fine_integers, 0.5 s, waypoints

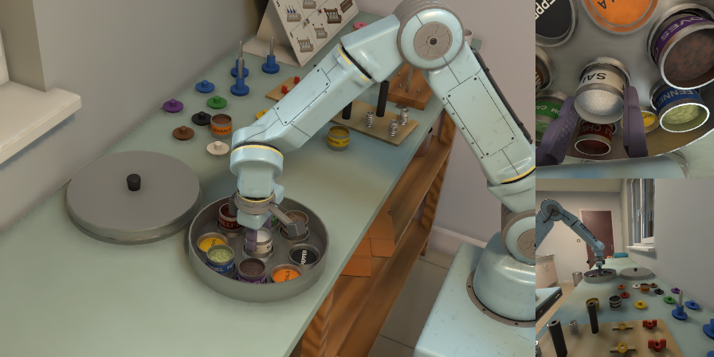R 502 210 44, 0 0 -100, 0 100 0, 47. Camera 77 1107 920, 33 -73 -59, -89 -44 5
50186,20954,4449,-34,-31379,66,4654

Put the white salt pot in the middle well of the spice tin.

50118,20987,4166,-33,-31385,73,6154
